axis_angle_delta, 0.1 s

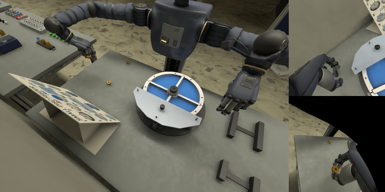R 398 -410 141, 0 0 -100, -61 79 0, 17, tips 15 31 124, 24 63 125, 6 63 125, -10 42 56, -22 42 51. L 440 350 243, 0 0 -100, -100 0 0, 31, tips 15 -24 124, 24 -70 126, 6 -70 125, -10 -40 66, -22 -39 59. Base. Camera 815 230 641, -52 -30 -80, -51 86 1

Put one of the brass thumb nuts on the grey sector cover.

right position: 0.7 4.7 1.5; rotation: -0.05 0.01 1.00 2.9; gripper: 0.2; thumb: 0.2 2.0 -0.7; index: -0.2 -1.0 -0.3; middle: 0.0 -1.0 -0.4; ring: 0.0 0.0 0.0; little: 0.0 0.0 0.0
left position: 0.0 0.0 0.0; gripper: 3.1; thumb: -0.1 0.0 0.0; index: 0.0 -0.1 0.0; middle: 0.0 0.0 0.0; ring: 0.0 0.0 0.0; little: 0.0 0.0 0.0
base: 0.0 0.0 0.0
